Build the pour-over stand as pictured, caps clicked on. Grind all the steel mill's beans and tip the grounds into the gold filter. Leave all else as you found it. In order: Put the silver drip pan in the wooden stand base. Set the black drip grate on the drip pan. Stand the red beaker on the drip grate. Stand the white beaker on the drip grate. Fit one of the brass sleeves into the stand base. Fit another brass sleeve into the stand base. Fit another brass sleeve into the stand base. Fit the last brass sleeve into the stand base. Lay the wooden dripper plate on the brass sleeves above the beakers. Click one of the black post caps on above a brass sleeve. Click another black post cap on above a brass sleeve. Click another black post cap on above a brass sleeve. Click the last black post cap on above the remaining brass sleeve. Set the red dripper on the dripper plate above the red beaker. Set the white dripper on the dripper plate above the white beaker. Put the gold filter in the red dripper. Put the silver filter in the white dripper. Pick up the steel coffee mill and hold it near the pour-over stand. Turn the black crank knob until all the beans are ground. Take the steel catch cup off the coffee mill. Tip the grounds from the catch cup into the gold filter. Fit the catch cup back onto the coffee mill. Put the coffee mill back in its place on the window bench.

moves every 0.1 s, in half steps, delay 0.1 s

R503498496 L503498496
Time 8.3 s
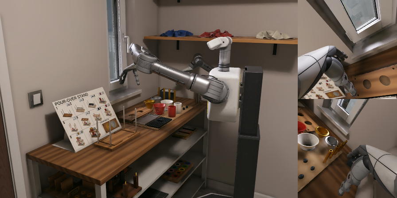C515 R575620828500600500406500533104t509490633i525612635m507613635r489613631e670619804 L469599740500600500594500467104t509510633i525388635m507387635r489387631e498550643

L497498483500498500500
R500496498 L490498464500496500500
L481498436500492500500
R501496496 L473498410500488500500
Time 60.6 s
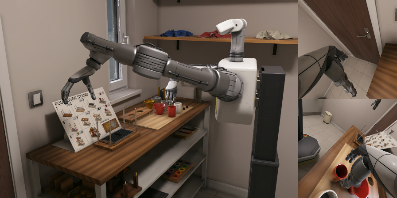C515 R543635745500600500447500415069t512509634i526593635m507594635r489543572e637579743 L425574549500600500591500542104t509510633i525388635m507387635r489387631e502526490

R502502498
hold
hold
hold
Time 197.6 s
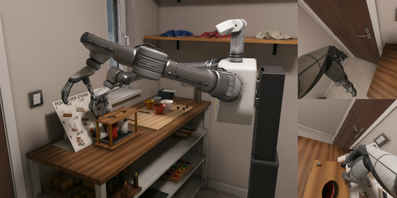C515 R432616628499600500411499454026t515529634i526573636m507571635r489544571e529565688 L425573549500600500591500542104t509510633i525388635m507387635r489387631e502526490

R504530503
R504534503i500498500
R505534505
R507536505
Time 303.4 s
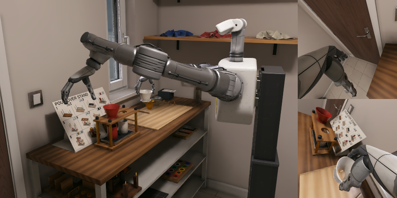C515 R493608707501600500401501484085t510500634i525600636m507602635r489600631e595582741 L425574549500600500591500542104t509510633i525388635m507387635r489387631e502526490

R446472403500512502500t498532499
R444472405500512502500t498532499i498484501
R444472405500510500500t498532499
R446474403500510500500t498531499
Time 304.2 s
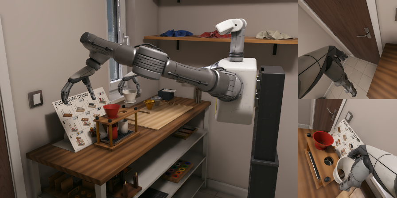C515 R469598667500600500400500500085t510500634i525600636m507602635r489600631e555582719 L424574549500600500591500542104t509510633i525388635m507387635r489387631e502526490

R463494433t498530499
R476504453500504500500t498530499
R490512478t498530499i498485501
R499516494t498530499
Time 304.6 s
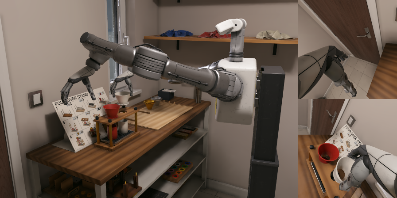C515 R461598654501600500400501504084t510500634i526600636m507602635r489600631e547582711 L424574549501600500591499542104t509510633i525388635m507387635r489387631e502526490

R504512501t498529499
Rt498529499
R504502501t497529500
R502502500t497529500i498486501
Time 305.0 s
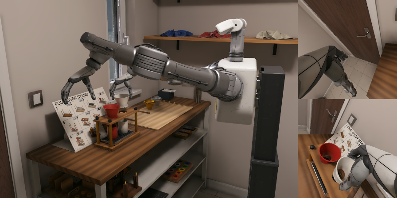C515 R461601653500600500400500504084t510500634i526600636m507602635r489600631e546584710 L425574549500600500591500542104t509510633i525388635m507387635r489387631e502526490

R504502503t497528500
R504500503t497530499i498485501
Rt498532499i498484501
Rt498532499r500493501
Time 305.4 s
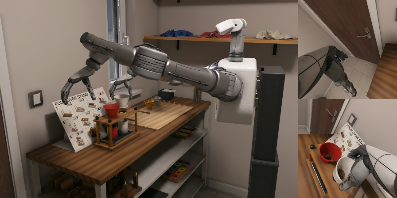C515 R461602653500600500400500504085t510500634i525600636m507602635r489600631e547584710 L424574549501600500591499542104t509510633i525388635m507387635r489387631e502526490

Rt498532499
Rt497531499
Rt497531499r501495500
Rt497531499
R504498503t497531499
R505498505t497531499
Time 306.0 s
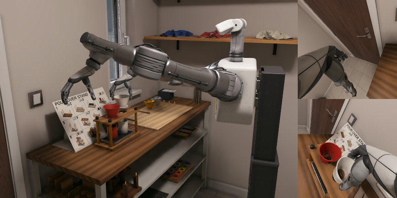C515 R461602653500600500400500504085t510500634i525600636m507602635r489600631e547584710 L424574549501600500591499542104t509510633i525388635m507387635r489387631e502526490

Rt497531499i498485501
Rt497531499
Rt497531499
Rt497531499
R506504501501500504500t497531499
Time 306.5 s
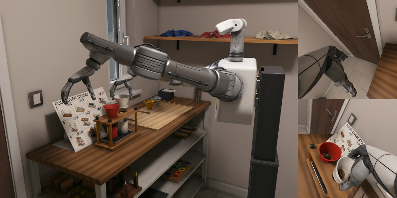C515 R461602654500600500400500504085t510500634i525600636m507602635r489600631e547584710 L424574549500600500591499542104t509510633i525388635m507387635r489387631e502526490

R512520500502500514500t497531499
R514530498503500517500t497531499r501494500e524534512
R513528498500500510500t497531499e517526507
R508518499500500502500t497531499e506512501
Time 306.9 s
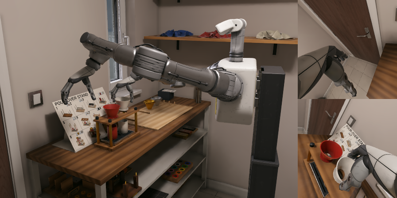C515 R462607653492600501400491504085t510500634i525600636m507602635r489600631e551589712 L425574549500600500591499542104t509510633i525388635m507387635r489387631e502526490

R504510501500500498500t496531499
R502504500501500494500t496531499
R498504500500500490500t496531499
R496504501498500489500t496531499
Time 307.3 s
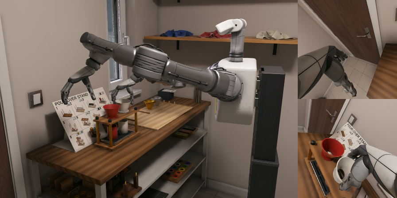C515 R462609653496600501400496504085t510500634i525600636m507602635r489600631e550589712 L424574549501600500591499542104t509510633i525388635m507387635r489387631e502526490

R498504502t496531499
Rt496531499
Rt496531499
Rt496531499
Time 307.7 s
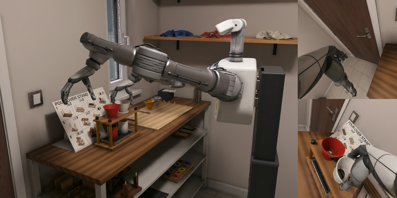C515 R462610653498600500400498504085t510500634i525600636m507602635r489600631e549589711 L424574549500600500591499542104t509510633i525388635m507387635r489387631e502526490

Rt496531499
R502498502t496531499
Rt497517501i499491501m500495500r501497500
Rt500502500i500499500m500499500r500499500
R504498501t500499500i500501500m500501500r500501500
hold
Rt500501500i500501500m500501500r500501500
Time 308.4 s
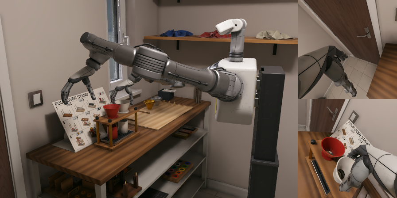C515 R462610653498600500400498504090t510497633i526603636m507604635r489602631e549589711 L424574549500600500591499542104t509510633i525388635m507387635r489387631e502526490

Rt500500501m500501500r500501500
Rt499497500i500504500m500505500r500505500
Rt499493500i499506501m500508500r500512500
Ri499507500r500510500
Rr500505500
hold
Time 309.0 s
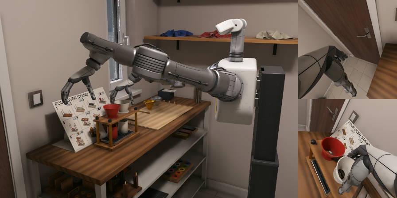C515 R462610653498600500400498504104t509490633i525611635m507612635r489613632e549589711 L424574549500600500591499542104t509510633i525388635m507387635r489387631e502526490

hold
R504490501t500501500
R504470501
R505452505t500499500i500501500m500501500
R507446516
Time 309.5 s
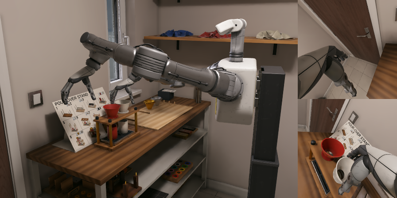C515 R462606653498600500400498504104t509491633i525611635m507612635r489613632e548586711 L424574549501600500591499542104t509510633i525388635m507387635r489387631e502526490

R516456533502500502500
R528474560501500504500
R538492584499500506500
R543506599499500506500
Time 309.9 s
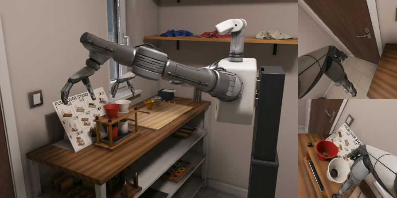C515 R465599662496600501400496504104t509490633i525611635m507612635r489613632e556584719 L424574549501600500591499542104t509510633i525388635m507387635r489387631e502526490

R547516604501500506500e585510562
R545522601501500506500e589508558
R545524601501500506500
R545526601501500508500
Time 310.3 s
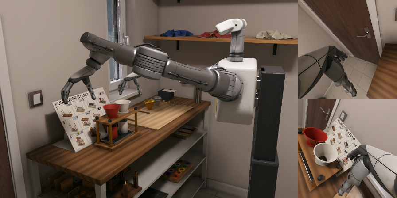C515 R474603683491600501400491504104t509490633i525611635m507612635r489613632e575586732 L425574549500600500591499542104t509510633i525388635m507387635r489387631e502526490

R545528601501500508500
R545530601501500508500
R545530601501500508500
R545532599501500508500
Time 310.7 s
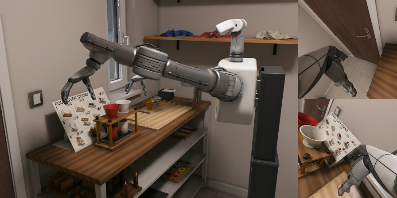C515 R483609705485599501401485503104t509490633i525611635m507612635r489613632e596588740 L425573549501600500591499542104t509510633i525388635m507387635r489387631e502526490

R545532599501502508500
R545532599500502510500
R543532599500500510500
R543534599501500508500
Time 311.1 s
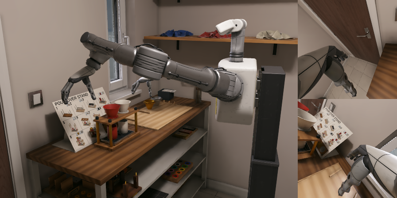C515 R490615724479598501402479504104t509490633i525611635m507612635r489613632e611587742 L425573549500600500591499542104t509510633i525388635m507387635r489387631e502526490

R543534599501500508500
R544534597501500508500
R544532597501502508500
R544532597501502508500
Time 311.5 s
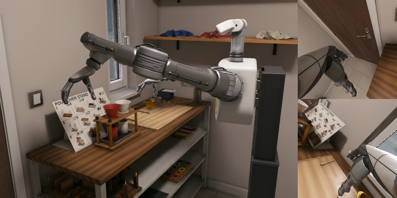C515 R500623747472596501404472503104t509490633i525611635m507612635r489613632e628583743 L425573549500600500591500542104t509510633i525388635m507387635r489387631e502526490

R543532599501500508500
R543534599501500508500
R544532597501500506500
R544532593501500506500
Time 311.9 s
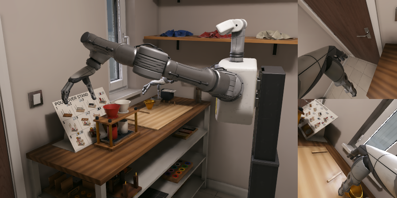C515 R508631769466594501406466504104t509490633i525611635m507612635r489613632e633578744 L425573549500600500591500542104t509510633i525388635m507387635r489387631e501526490

R538528584501500504500
R531524566501500504500
R522516547
R517510529
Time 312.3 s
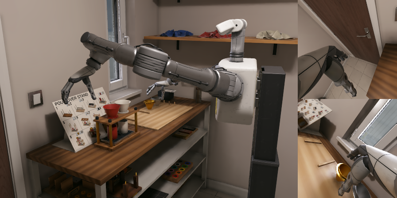C515 R515636785463593501407462503104t509490633i525611635m507612635r489613632e632584743 L425573549500600500591500542104t509510633i525388635m507387635r489387631e501526490

R511504518
hold
R502500500
R502502498
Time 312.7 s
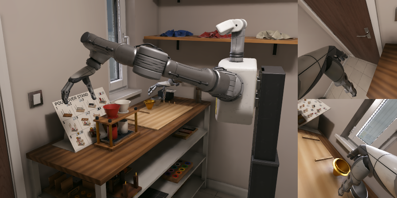C515 R517638789463593501407463503104t509490633i525611635m507612635r489613632e631585743 L425573549500600500591500542104t509510633i525388635m507387635r489387631e501526490

R502502498
hold
R500498498
hold
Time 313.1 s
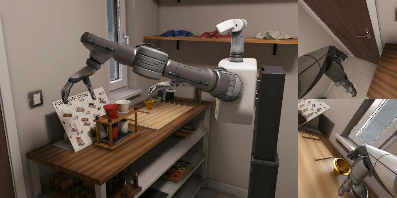C515 R517639789463593502407463503104t509490633i525611635m507612635r489613632e631585742 L425573549500600500591500542104t509510633i525388635m507387635r489387631e501526490

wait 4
R501496494
hold
hold
R501498496
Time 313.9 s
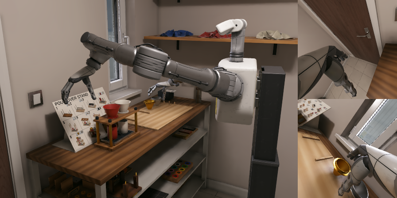C515 R517638789463593502407463503104t509490633i525611635m507612635r489613632e631585742 L425573549500600500591500542104t509510633i525388635m507387635r489387631e501526490

hold
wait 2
Rr499484501
Rr499453490
Ri501502500r500435459
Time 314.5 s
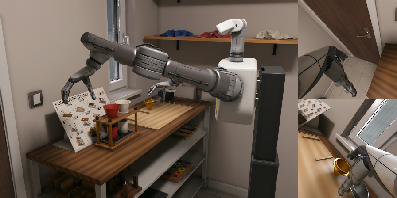C515 R517638789463593502407463503104t509490633i525611635m507612635r488590631e631585742 L425573549500600500591500542104t509510633i525388635m507387635r489387631e501526490

Rr501453442
Rr502482455
Rr501500483
Rr500501495
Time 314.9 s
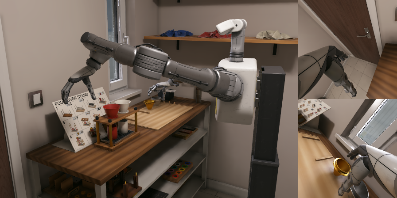C515 R517638789463593502407463503104t509490633i526612635m507612635r489543574e631585742 L425573549500600500591500542104t509510633i525388635m507387635r489387631e501526490

Rt500503501i500497501m500499500
Rt501507501i500493501m500496500
Rt501510501i500490501m500492500
Rt502510500i500489500m500490500
Rt502509500i500490500m500490500
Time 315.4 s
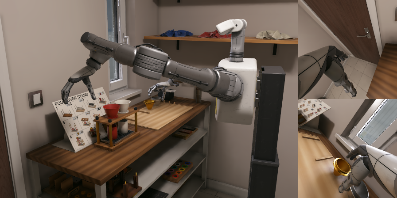C515 R517638789463593502407463503093t510497634i526605636m507608635r489544572e631585742 L425573549500600500591500542104t509510633i525388635m507387635r489387631e501526490

Rt501509500i500490500m500490500
Rt502510500i500490500m500490500
Rt502510500i500490500m500489500
Rt502509500i500490500m500489500
